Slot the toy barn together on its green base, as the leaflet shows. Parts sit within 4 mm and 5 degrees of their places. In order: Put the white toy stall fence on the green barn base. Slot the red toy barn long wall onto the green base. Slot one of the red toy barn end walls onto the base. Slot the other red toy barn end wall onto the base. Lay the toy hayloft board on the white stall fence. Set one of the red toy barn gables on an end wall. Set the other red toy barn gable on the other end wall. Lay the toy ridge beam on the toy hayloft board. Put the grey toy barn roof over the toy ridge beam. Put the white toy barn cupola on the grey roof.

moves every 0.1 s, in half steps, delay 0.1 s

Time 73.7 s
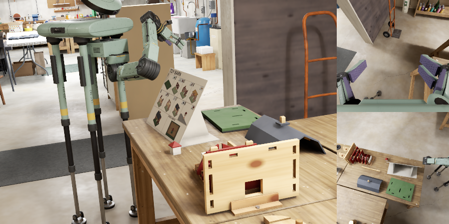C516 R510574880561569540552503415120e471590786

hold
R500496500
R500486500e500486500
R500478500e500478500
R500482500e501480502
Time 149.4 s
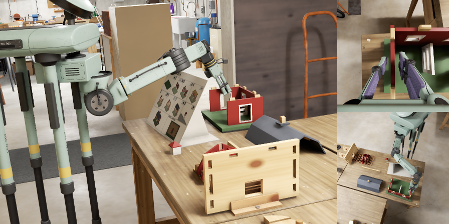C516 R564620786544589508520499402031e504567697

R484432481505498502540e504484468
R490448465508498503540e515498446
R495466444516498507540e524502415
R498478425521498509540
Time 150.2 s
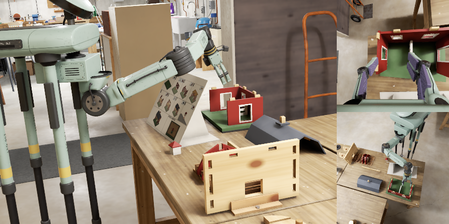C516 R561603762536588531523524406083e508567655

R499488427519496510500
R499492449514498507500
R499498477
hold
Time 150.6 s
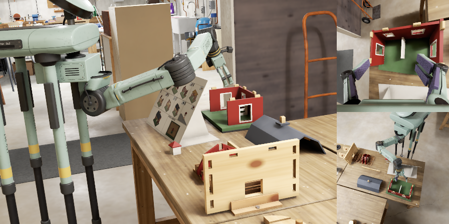C516 R560600748531584544523538410117e506571641

hold
hold
hold
hold
R499502498
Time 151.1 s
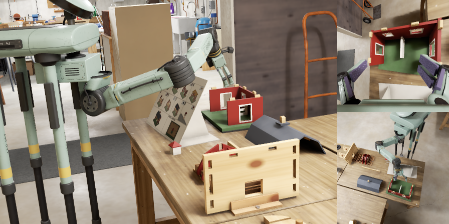C516 R560600748531585543523538410118e506571641

hold
hold
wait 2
B501498500
B501494500
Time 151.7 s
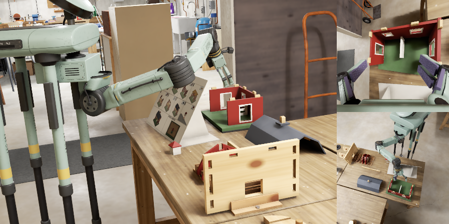C516 R560601747531585543523538410118e506571640

B501490500
B501487500
B501483500
B502479500
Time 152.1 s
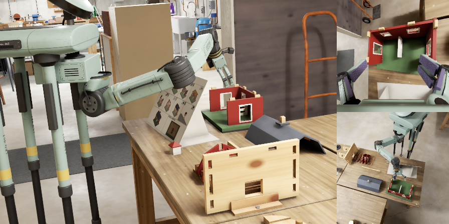C516 R560600744531585543523538410118e506571637

B502475500
B503472500
B503469500
B503467501
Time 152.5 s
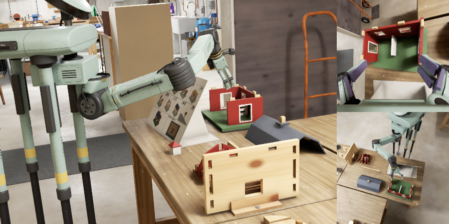C516 R560601734531585543523538410118e506571627

B503465501
B503462500
B503460500
B504457500
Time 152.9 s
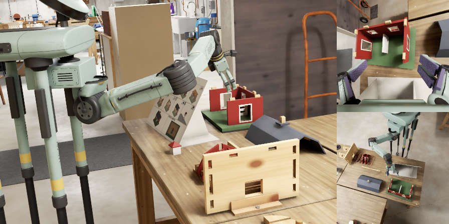C516 R559601719531585543523538410118e505571612

B504456500
B504456500
B504455500
B504454501
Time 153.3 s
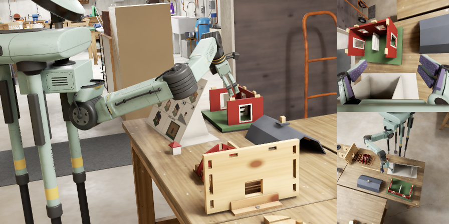C516 R559601701531585543523538410118e505571594

B504454500
B504454500
B504455500
B504457501
